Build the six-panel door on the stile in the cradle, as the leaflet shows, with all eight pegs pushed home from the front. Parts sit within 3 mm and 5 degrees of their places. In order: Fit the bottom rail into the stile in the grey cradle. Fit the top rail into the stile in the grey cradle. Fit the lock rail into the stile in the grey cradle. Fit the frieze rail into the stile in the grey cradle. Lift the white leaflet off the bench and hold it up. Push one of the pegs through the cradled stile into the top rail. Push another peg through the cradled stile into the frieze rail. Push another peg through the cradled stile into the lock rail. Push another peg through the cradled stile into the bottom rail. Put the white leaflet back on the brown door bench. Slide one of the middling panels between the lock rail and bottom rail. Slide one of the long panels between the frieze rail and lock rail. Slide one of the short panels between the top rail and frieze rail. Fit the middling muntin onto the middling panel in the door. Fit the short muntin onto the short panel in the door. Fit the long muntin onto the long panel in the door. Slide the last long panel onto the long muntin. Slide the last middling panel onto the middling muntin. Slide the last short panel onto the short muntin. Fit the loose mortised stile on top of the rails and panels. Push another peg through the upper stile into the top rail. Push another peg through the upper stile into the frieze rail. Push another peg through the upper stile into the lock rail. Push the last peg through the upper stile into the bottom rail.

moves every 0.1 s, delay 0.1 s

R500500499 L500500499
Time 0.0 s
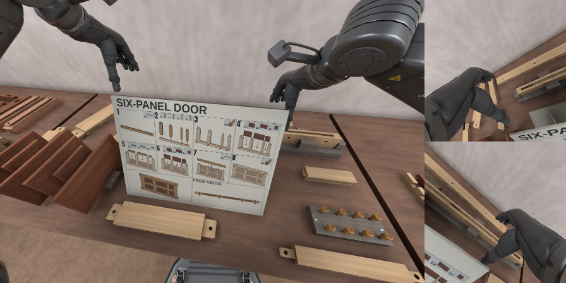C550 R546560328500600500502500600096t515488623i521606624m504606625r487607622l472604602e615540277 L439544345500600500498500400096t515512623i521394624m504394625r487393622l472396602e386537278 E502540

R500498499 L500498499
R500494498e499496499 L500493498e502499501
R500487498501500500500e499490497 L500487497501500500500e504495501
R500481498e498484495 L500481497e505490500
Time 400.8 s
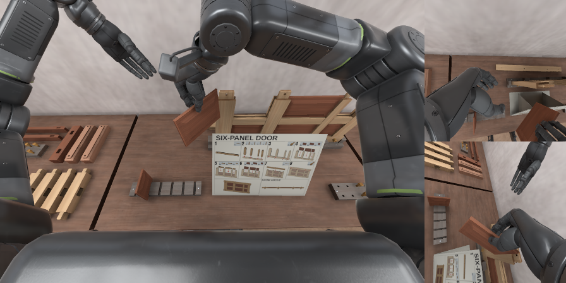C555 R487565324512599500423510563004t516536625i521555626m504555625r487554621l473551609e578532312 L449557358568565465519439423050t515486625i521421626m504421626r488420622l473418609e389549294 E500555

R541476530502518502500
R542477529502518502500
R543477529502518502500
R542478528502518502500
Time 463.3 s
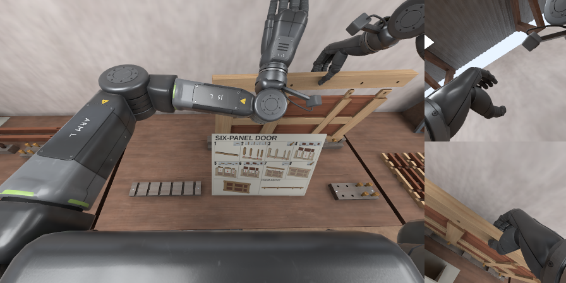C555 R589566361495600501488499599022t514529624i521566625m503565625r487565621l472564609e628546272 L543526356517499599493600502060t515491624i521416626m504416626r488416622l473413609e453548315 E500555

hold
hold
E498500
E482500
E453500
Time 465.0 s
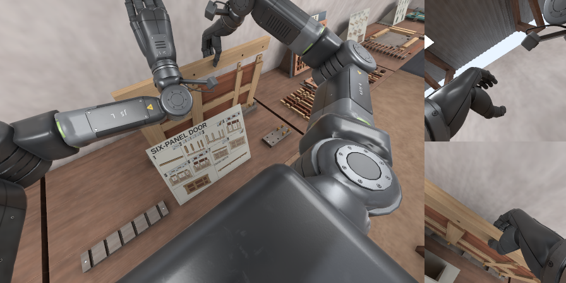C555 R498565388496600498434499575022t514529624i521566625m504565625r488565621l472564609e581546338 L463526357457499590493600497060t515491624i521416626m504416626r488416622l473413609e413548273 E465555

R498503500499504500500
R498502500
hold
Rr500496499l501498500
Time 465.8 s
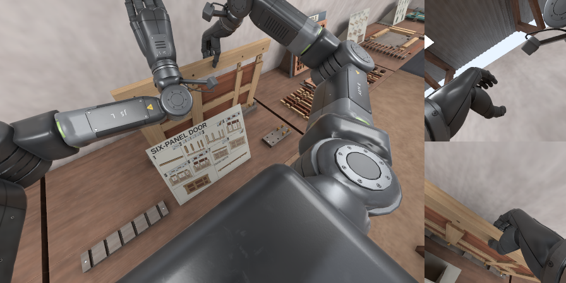C555 R497566389496600497436499577022t514529625i521566625m504565625r488565621l472564609e580546338 L463526357457499590493600497060t515491624i521416626m504416626r488416622l473413609e413548273 E465555

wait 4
R500501498500501500500
R500502498
R500503498
R499502498
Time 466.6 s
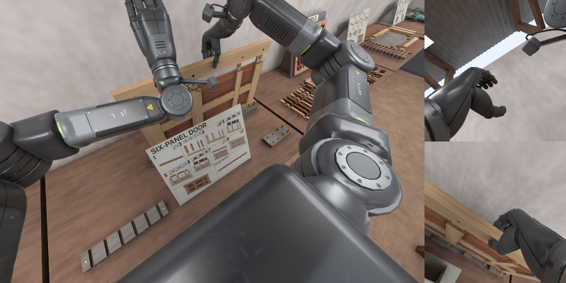C555 R498567389496600497437500578022t514529625i521566625m504565625r488565621l472564609e581546338 L463526357457499590493600497060t515491624i521416626m504416626r488416622l473413609e413548273 E465555

R499502498
R499501498
R500502499
R500502499
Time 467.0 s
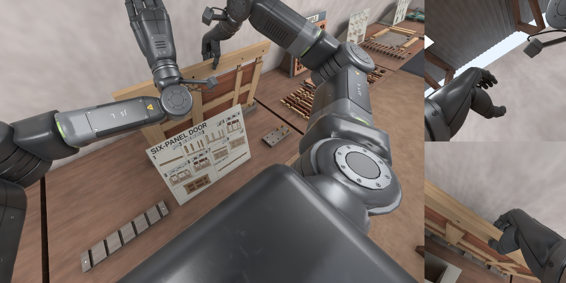C555 R497568389496600497437500578022t514529625i521566625m504565625r488565621l472564609e581547338 L463526357457499590493600497060t515491624i521416626m504416626r488416622l473413609e413548273 E465555

R500502498
R500501498
R500501498
R500501498
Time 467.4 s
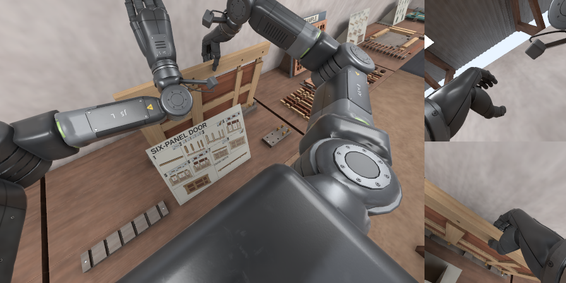C555 R498570389496600497437500578022t514529625i521566625m504565625r488565621l472564609e581547338 L463526357457499590493600497060t515491624i521416626m504416626r488416622l473413609e413548273 E465555

hold
hold
R499499499
hold
hold
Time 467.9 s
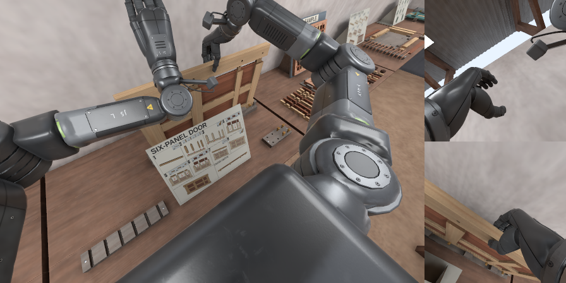C555 R498571389496600497437500578022t514529625i521566625m504565625r488565621l472564609e581547337 L463526357457499590493600497060t515491624i521416626m504416626r488416622l473413609e413548273 E465555

hold
R500498498
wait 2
R500501498
R500504499
R500507499
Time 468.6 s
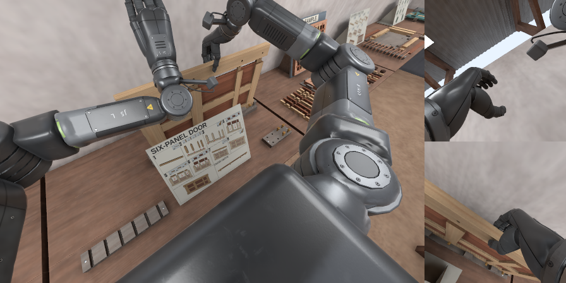C555 R498571389496600497437500578022t514529625i521566625m504565625r488565621l472564609e582547337 L463526357457499590493600497060t515491624i521416626m504416626r488416622l473413609e413548273 E465555

R500508499
R500508498
R500506498
R500505498
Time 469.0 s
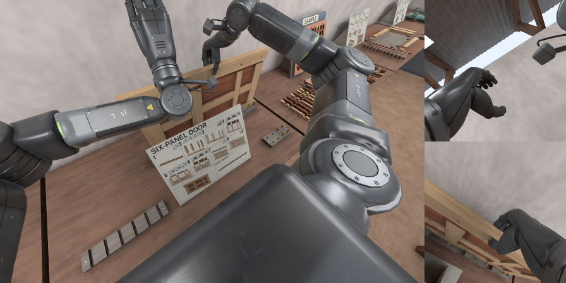C555 R498574389496600497437500578022t514529625i521566625m504565625r488565621l472564609e582549337 L463526357457499590493600497060t515491624i521416626m504416626r488416622l473413609e413548273 E465555

R500505498
R500505498
R500504499
R500502499
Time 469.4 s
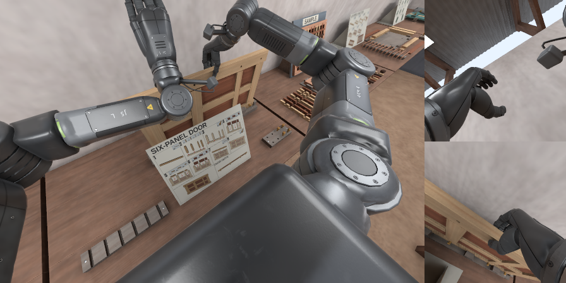C555 R498577389496600497437499578022t514529625i521566625m504565625r488565621l472564609e583549337 L463526357457499590493600497060t515491624i521416626m504416626r488416622l473413609e413548273 E465555

hold
hold
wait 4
Rt499522493i500488497m501494498r500498500l501499500
Rt499500500i500499500m500499500r500499500l500500501
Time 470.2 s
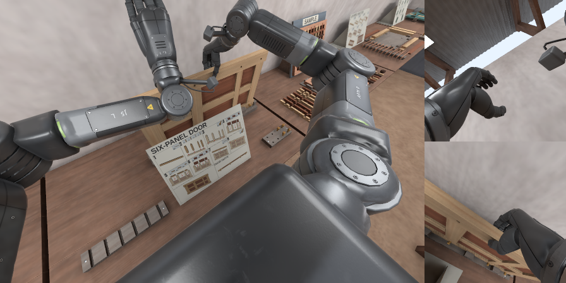C555 R498577389496600497437499578022t514529625i521566625m504565625r488565621l472564609e583549337 L463526357457499590493600498060t515491624i521416626m504416626r488416622l473413609e413549273 E465555

Rt500499500i500501500m500501500r500501500l500501500
Rt500499500i500502500m500502500r500502500l500502500
Rt500500499i500502500m500502500r500503500l500503499
Rt500498500i500503500m500503500r500503500l500503500
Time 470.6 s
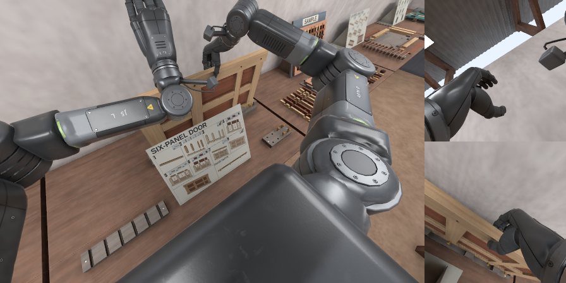C555 R498577389496600497437499578027t515526625i521567626m504567625r487566621l472565610e583549337 L463526357457499590493600497060t515491624i521416626m504416626r488416622l473413609e413549273 E465555

Rt500491499i500508500m500508500r500508500l500510500
Ri500508500m500509500r500509500l500511500
Rt500494500i500504500m500505500r500506500
Rt500499500m500501500r500502500
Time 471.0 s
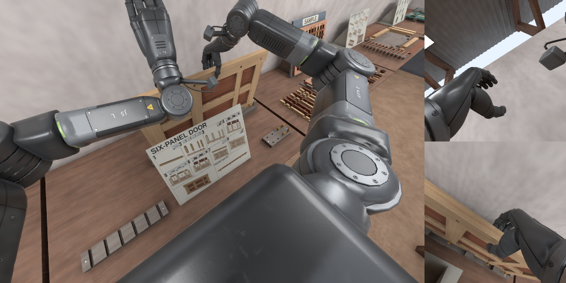C555 R498577389496600497437500578041t515519624i521575626m504574625r487574621l473575610e583549337 L463526357457499590493600497060t515491624i521416626m504416626r488416622l473413609e413549273 E465555

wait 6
R499501499
R499502499
hold
hold
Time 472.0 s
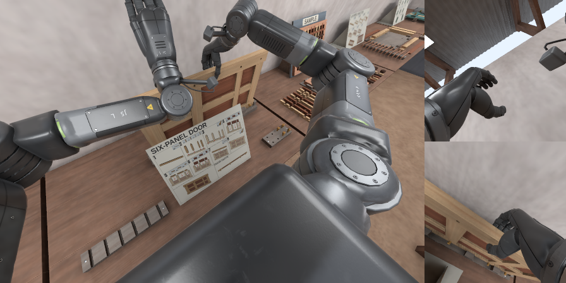C555 R498578389496600497437500578043t515518624i521575626m504576625r487576621l473578609e583549337 L463526357457499590493600498060t515491624i521416626m504416626r488416622l473413609e413548273 E465555

hold
R500489498
R500477498
R500466499500501499500
